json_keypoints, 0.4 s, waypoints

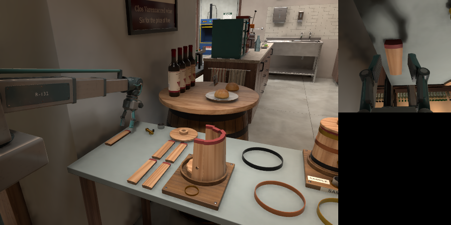R 704 3 50, -43 2 -90, -4 -100 0, 48. Base. Camera -225 -718 557, 84 42 -36, 44 -90 -2
{"arm": {"points": [755.3, 0.6, 158.5, 705.5, 37.0, 50.0, 702.9, -31.3, 49.8]}, "base": [0.0, 0.0, 0.000]}

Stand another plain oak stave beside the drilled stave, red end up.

{"arm": {"points": [755.1, 1.9, 130.6, 705.1, 37.9, 22.1, 703.1, -30.4, 21.9]}, "base": [0.0, -0.1, 0.000]}
